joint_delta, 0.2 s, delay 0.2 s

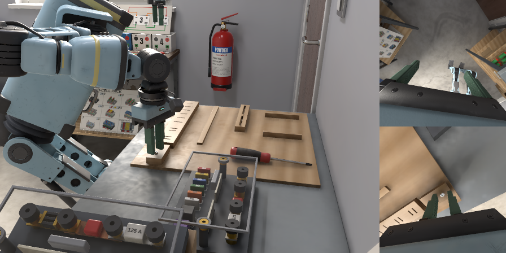R joints 109 129 -87 136 -90 80 59, 199 -521 848, 0 0 -100, -78 -62 0, 24. L joints 12 119 37 112 121 -92 37, 418 369 1046, 0 0 -100, 0 -100 0, 110. Torso joints 337. Base. Camera 31 -1338 1255, 28 88 -39, 95 -30 0

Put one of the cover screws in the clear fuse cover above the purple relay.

R495495480499484481504500 B500500500
